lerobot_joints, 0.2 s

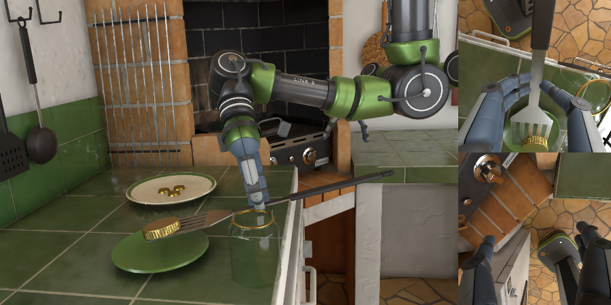R joints 8 7 83 41 -66 107, 581 -222 966, 15 2 -99, -59 -80 -11, 126, tips 0 -75 146, 12 74 147, -12 74 147. L joints 59 -11 116 -48 -105 -110, 144 502 1041, -17 -10 -98, -82 57 9, 12, tips 0 16 145, 12 -13 146, -12 -13 146. Torso joints 838. Camera -376 878 1299, 82 -51 -25, -54 -84 -7
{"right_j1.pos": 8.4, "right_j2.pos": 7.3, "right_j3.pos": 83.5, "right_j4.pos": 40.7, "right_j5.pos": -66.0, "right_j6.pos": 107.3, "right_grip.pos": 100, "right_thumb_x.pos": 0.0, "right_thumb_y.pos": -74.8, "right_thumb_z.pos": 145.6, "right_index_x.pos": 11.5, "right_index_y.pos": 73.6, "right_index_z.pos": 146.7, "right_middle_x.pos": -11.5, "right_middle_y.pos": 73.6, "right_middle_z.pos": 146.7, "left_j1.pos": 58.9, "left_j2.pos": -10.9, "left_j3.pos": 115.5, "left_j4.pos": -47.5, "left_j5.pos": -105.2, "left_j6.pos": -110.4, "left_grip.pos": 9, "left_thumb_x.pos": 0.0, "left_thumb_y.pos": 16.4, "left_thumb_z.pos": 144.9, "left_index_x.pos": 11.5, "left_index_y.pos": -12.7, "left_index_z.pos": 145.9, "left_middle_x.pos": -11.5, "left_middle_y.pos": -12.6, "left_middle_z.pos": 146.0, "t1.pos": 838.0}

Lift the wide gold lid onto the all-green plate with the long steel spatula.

{"right_j1.pos": 8.4, "right_j2.pos": 7.3, "right_j3.pos": 83.5, "right_j4.pos": 40.7, "right_j5.pos": -66.0, "right_j6.pos": 107.3, "right_grip.pos": 100, "right_thumb_x.pos": 0.0, "right_thumb_y.pos": -74.8, "right_thumb_z.pos": 145.6, "right_index_x.pos": 11.5, "right_index_y.pos": 73.6, "right_index_z.pos": 146.8, "right_middle_x.pos": -11.5, "right_middle_y.pos": 73.6, "right_middle_z.pos": 146.8, "left_j1.pos": 56.9, "left_j2.pos": -8.6, "left_j3.pos": 111.6, "left_j4.pos": -51.6, "left_j5.pos": -107.2, "left_j6.pos": -111.7, "left_grip.pos": 0, "left_thumb_x.pos": 0.0, "left_thumb_y.pos": -4.4, "left_thumb_z.pos": 135.2, "left_index_x.pos": 11.5, "left_index_y.pos": 4.4, "left_index_z.pos": 137.9, "left_middle_x.pos": -11.5, "left_middle_y.pos": 5.6, "left_middle_z.pos": 137.5, "t1.pos": 838.0}
